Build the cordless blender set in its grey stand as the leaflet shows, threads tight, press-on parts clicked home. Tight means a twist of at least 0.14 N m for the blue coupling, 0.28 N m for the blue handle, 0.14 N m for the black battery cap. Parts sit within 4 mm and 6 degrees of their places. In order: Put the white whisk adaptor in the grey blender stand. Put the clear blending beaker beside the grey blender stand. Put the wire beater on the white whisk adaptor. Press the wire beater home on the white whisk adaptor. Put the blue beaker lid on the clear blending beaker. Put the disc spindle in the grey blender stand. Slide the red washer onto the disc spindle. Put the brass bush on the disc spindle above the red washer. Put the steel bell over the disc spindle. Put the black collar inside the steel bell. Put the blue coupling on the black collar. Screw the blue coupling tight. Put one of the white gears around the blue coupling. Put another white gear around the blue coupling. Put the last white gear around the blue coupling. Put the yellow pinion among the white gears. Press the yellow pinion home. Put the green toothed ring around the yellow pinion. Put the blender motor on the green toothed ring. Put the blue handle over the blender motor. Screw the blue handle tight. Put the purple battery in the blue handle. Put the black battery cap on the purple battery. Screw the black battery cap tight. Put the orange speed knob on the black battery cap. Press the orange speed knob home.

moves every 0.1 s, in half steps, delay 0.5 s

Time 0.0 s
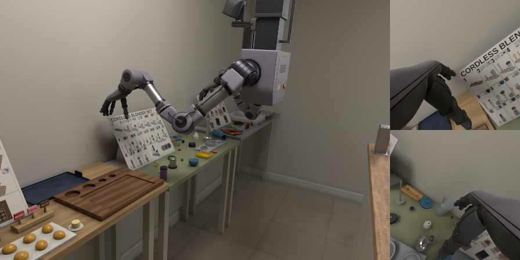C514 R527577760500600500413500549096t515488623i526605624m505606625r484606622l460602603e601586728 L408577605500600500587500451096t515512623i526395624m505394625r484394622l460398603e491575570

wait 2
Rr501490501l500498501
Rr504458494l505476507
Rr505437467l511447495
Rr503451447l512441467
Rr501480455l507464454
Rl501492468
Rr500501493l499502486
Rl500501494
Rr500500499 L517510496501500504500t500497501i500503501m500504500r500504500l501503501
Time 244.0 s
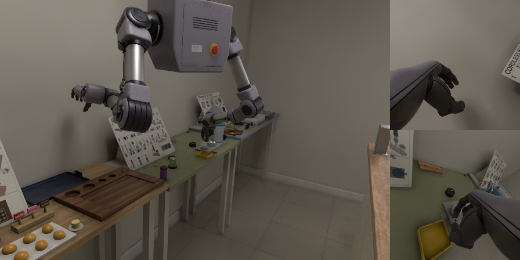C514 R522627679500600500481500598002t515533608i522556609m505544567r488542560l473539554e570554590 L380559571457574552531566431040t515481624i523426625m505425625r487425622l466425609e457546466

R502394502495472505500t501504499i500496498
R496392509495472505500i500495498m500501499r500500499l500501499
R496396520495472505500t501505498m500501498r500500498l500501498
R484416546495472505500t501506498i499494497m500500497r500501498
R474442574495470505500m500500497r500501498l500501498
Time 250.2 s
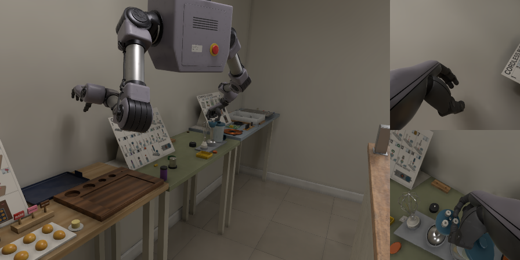C514 R536606727496598483413505549006t515531609i522561610m505543572r489540564l473538557e564531650 L380559572457574552531566431040t515481624i523426625m505425625r487425622l466425609e457546466

R459478412511534498500
R471476408513534499500
R489476408513534497500
R503476407511534494500
R517478410510534492500
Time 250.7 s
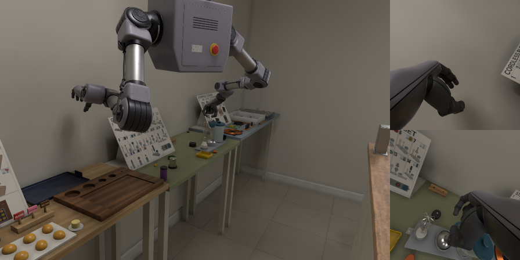C514 R527597711497600492427503568013t515527609i523566610m505543574r489540566l473537559e591522633 L380559572458574552531566431040t515481624i523426625m505425625r487425622l466425609e457546466

R527478414510534492500
R534478415510534492500
R540480419508534490500
R538482426506532489500
R534486438504526491500
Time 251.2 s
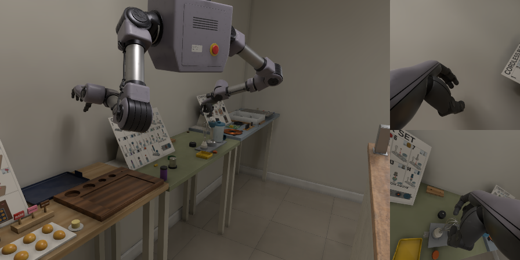C514 R522591688499600503449497586014t515527609i523567610m505543574r489540566l473537559e600518622 L380559572458574552531566431040t515481624i523426625m505425625r487425622l466425609e457546466

R522492464502516492500
R510498490
hold
hold
R500502500500500500500
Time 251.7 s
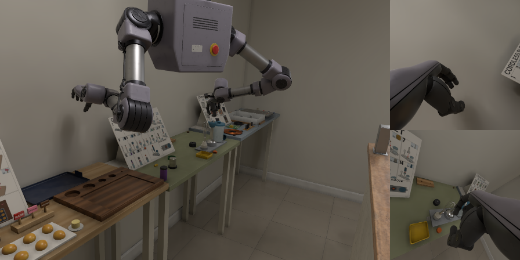C514 R530584666508599510476492597014t515527609i523567610m505543574r489540566l473537559e603522599 L380559572458574552531566431040t515481624i523426625m505425625r487425622l466425609e457546466

R500502500
B500501502
B500502508
B500503515
B499505523
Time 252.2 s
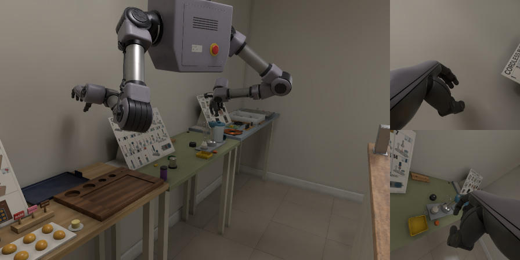C514 R533583662512599510482492598014t515527609i523567610m505543574r489540566l473537559e601526589 L380559572458574552531566431040t515481624i523426625m505425625r487425622l466425609e457546466

B499507531
B499508538
B500509544
B499511551
B499512557
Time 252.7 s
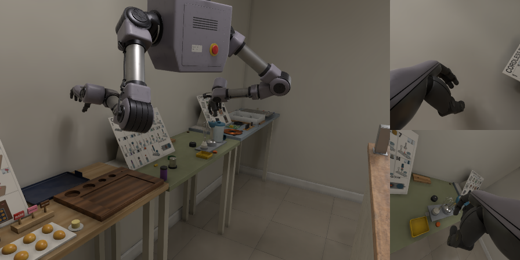C514 R530583662512599510480492598014t515527609i523567610m505543574r489540566l473537559e599526591 L379559569456574551532566432040t515481624i523426625m505425625r487425622l466425609e458546465

B499513563
B499514567
B498516573
B498516576
B498517578
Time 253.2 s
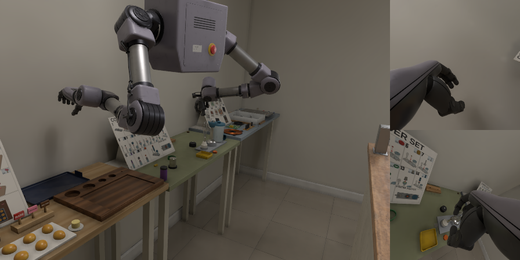C514 R510583663510599512466492594014t515527609i523567610m505543574r489540566l473537559e589526603 L374559548449574544542566437040t515481624i523426625m505425625r487425622l466425609e467546457

B498517581
B498518585
B498518585
B498518584
B498517583
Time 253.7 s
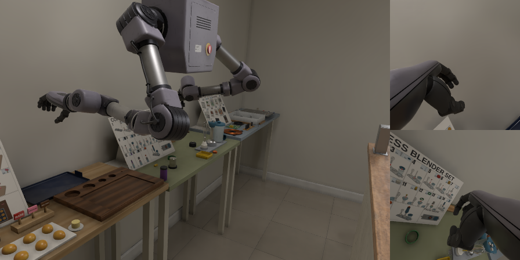C514 R475584657507599514443492582014t515527609i523567610m505543574r489540566l473537559e567526619 L373559511440574530557566450040t515481624i523426625m505425625r487425622l466425609e486546447

B498518585
B498518583
B498517581
B498516578
B498515573
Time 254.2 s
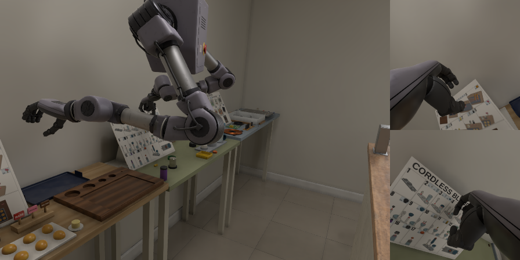C514 R437584639502599516421492561014t515527609i523567610m505543574r489540566l473537559e536526630 L384559469434574510569566470040t515481624i523426625m505425625r487425622l466425609e511545442

B498515569
B499514563
B499512559
B499511552
B499510547
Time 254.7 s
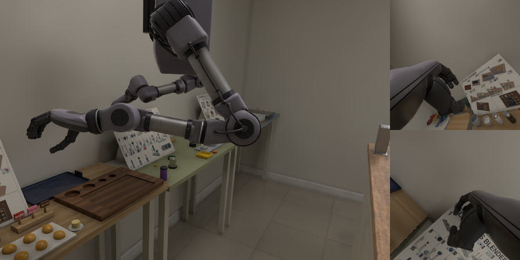C514 R406584610497599516406492534014t515527609i523567610m505543574r489540566l473537559e503526632 L407559433434574490575566492040t515481624i523426625m505425625r487425622l466425609e536545445

B499508539
B499507532
B500505525
B500504518
B500502509
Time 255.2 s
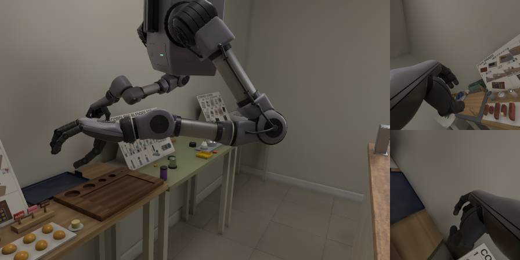C514 R390583583494599515401492512014t515527609i523567610m505543574r489540566l473537559e479526626 L431559410438574475575566509040t515481624i523426625m505425625r487425622l466425609e554546453

hold
hold
hold
hold
R523516517504508501500
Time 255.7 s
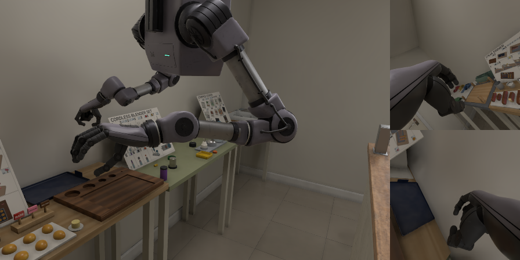C514 R384583569492599514400492501014t515527609i523567610m505543574r489540566l473537559e468526622 L445559402441574468573566518040t515481624i523426625m505425625r487425622l466425609e562546458

R547534537506516501500
R569550549508522502500
R572552556509524504500
R576556557509526504500
R578558557510528502500
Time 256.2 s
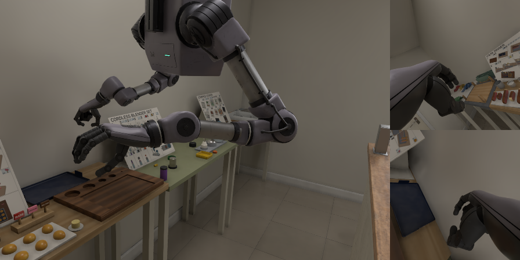C514 R384583568492599514400492500014t515527609i523567610m505543574r489540566l473537559e467526622 L445559401441574467573566518040t515481624i523426625m505425625r487425622l466425609e562546458

R578556557510528500500
R577556559510528500500
R575556559510526500500
R575556559510526500500
R577556559510526500500
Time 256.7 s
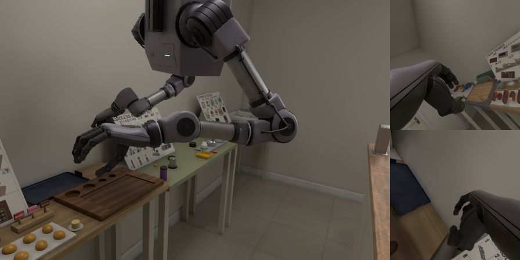C514 R401596581493597522402489519014t515527609i523567610m505543574r489540566l473537559e490525613 L445559401441574467573566518040t515481624i523426625m505425625r487425622l466425609e562546458

R577556561511526498500
R573556559511526498500
R573556559509528498500
R575556559509528496500
R577556559509528496500
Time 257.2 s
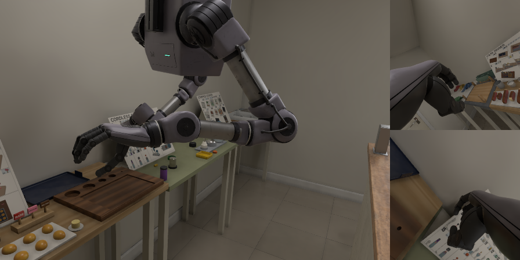C514 R422611597500595532410485542014t515527609i523567610m505543574r489540566l473537559e503523605 L445559401441574467573566518040t515481624i523426625m505425625r487425622l466425609e562546458

R572554556509526496500
R565552551509524496500
R545548538507518495500
R528542524505512497500
R512524513
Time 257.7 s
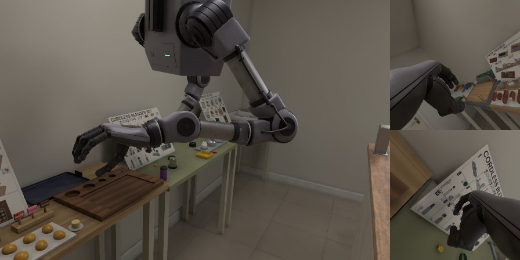C514 R442626613510591539423482561014t515527609i523567610m505543574r489540566l473537559e506524601 L445559401441574467573566518040t515481624i523426625m505425625r487425622l466425609e562546458

hold
R500500500
hold
R498504498
R489524494500498500500
